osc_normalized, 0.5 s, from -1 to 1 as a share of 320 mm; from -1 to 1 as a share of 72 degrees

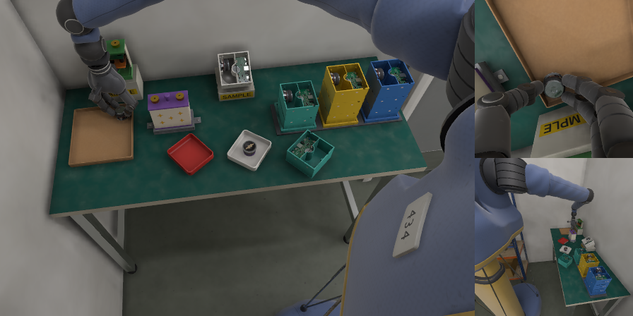R 868 -502 41, 0 -1 -100, 100 -6 0, 28, tips 0 -28 176, 15 22 178, -15 24 178. Base. Camera 287 126 980, 15 -50 -85, -96 -27 -1

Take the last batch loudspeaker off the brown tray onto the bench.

[-0.054, 0.064, 0.200, 0.004, -0.002, 0.372, 0.83, 0.000, -0.005, 0.002, 0.000, 0.003, -0.001, 0.000, 0.004, 0.001, 0.000, 0.000, 0.000]
